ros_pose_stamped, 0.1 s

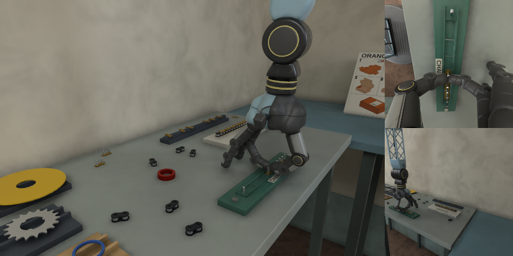R 482 -16 883, 6 -1 -100, 100 6 6, 0, tips 0 -14 158, 30 94 177, 0 9 160, -30 94 176. Camera 221 524 1159, 65 -70 -30, -74 -68 0
pose: {position: {x: 0.4821, y: -0.0161, z: 0.8827}, orientation: {x: 0.686, y: 0.727, z: 0.016, w: 0.026}}
gripper: {position: 0.0000}
thumb: {thumb_x: 0.0000, thumb_y: -0.0138, thumb_z: 0.1579}
index: {index_x: 0.0303, index_y: 0.0945, index_z: 0.1766}
middle: {middle_x: 0.0000, middle_y: 0.0086, middle_z: 0.1602}
ring: {ring_x: -0.0303, ring_y: 0.0942, ring_z: 0.1763}

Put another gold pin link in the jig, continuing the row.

pose: {position: {x: 0.4822, y: -0.0160, z: 0.8926}, orientation: {x: 0.686, y: 0.727, z: 0.020, w: 0.022}}
gripper: {position: 0.0036}
thumb: {thumb_x: 0.0000, thumb_y: -0.0168, thumb_z: 0.1579}
index: {index_x: 0.0303, index_y: 0.0944, index_z: 0.1767}
middle: {middle_x: 0.0000, middle_y: 0.0116, middle_z: 0.1602}
ring: {ring_x: -0.0303, ring_y: 0.0941, ring_z: 0.1764}
